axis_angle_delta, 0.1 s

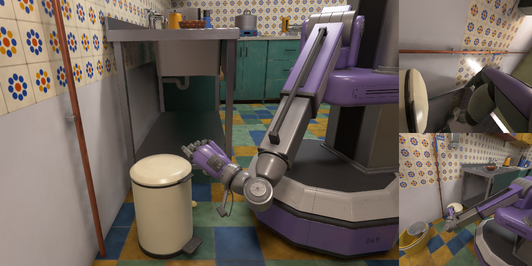R 563 190 402, 27 -94 -21, 66 2 75, 28, tips 15 15 122, 15 80 123, 7 36 87, -9 32 79, -18 32 70. Camera 631 865 714, -13 -93 -34, -99 14 -2

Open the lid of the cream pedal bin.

position: 0.0 0.0 -2.5; gripper: 2.8; thumb: 0.0 0.0 0.0; index: 0.0 0.0 0.0; middle: 0.0 0.0 0.0; ring: 0.0 0.0 -0.1; little: 0.1 0.0 0.0
